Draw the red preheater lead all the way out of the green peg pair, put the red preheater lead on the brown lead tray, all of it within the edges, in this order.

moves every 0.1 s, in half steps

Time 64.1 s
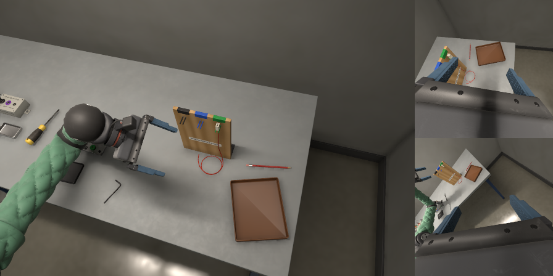C560 R488653151530560574571537441110e402694036 L466667336577563496474527407110e357726387

R497498498 L497496498
L500496500500496500500
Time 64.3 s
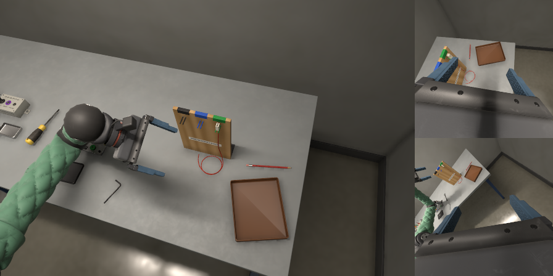C560 R488653151530560574571537441110e401694036 L466667336577563496474526407110e357726387

L505496503498492499500
L512498507497484498500
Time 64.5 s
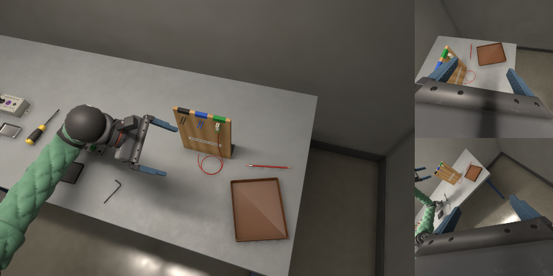C560 R488653151530560574571537441110e401694036 L467667337578563499478526406110e357725387

L521500512495474497493
L526502515494468499500
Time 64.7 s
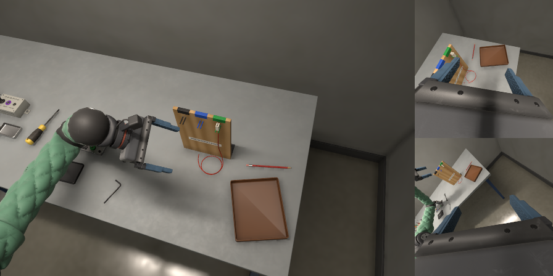C560 R488653151530560574571537441110e402694036 L470667338578563505488524404103e357724388

L529502517494464499494
L528500519494462499500
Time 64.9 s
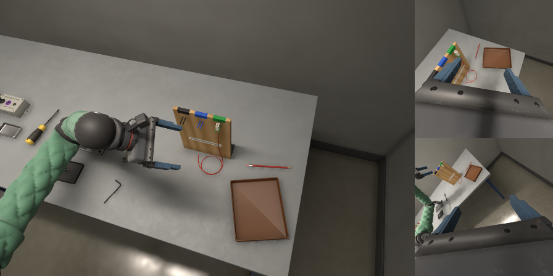C560 R488653151530560574571537441110e402694036 L474668340577563514500522402097e358720388

L527502521494462499492
L527504521493462496500
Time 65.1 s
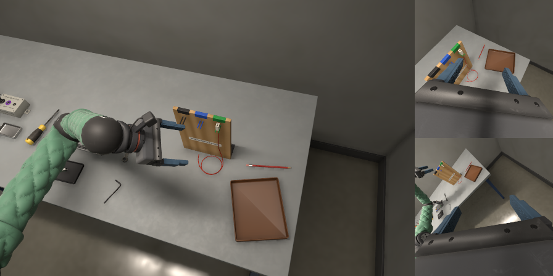C560 R488653151530560574571537441110e402694036 L477669343574563523514519403089e359715389

L527504521493462496491
L526506520492462498500
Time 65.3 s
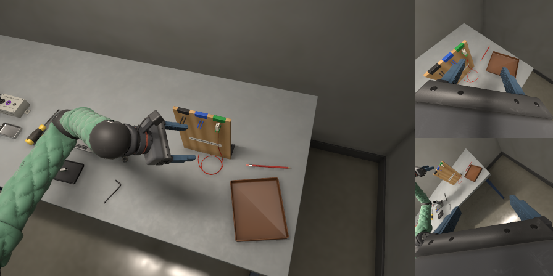C560 R488653151530560574571537441110e402694036 L480669345572563531527516405080e360711390

L525504521494462499491
L523506520494462499500
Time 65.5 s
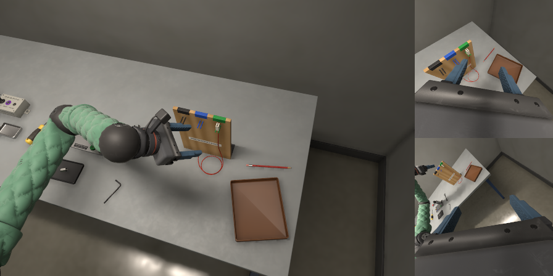C560 R488653151530560574571537441110e401694036 L483671347567563539540514409071e361704390

L523506520494464499491
L522508522492462498500
